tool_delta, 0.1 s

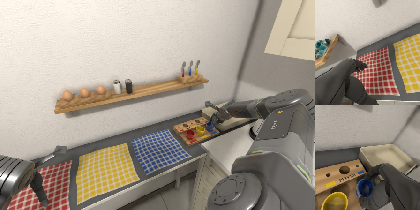R 333 547 701, -23 97 11, 44 0 90, 44, tips 15 16 124, 24 75 125, 6 74 125, -11 42 56, -22 42 51. L -384 467 262, 0 100 0, 75 0 -66, 96, tips 15 12 123, 21 -106 124, 4 -106 125, -13 -107 122, -28 -104 102. Base. Head -49 30. Camera 603, 0 50 87, 100 0 0

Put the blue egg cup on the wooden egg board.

R499500504500500500485t501512499i499494499m500495499r500500500l501499501 L500500500500500500500
